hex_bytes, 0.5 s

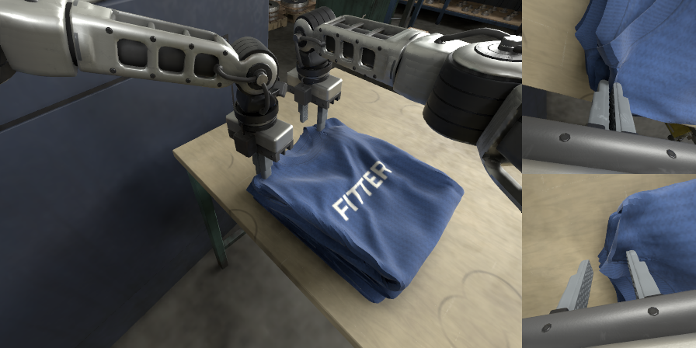R 125 368 496, 14 99 5, 67 -6 -74, 42. L 5 363 328, 9 100 -2, 75 -8 -66, 3. Base. Head 0 49. Camera 1256, 0 75 66, 100 0 0

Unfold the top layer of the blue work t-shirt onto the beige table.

81282687E800800800BEE800800800800800800FB1800800800800800
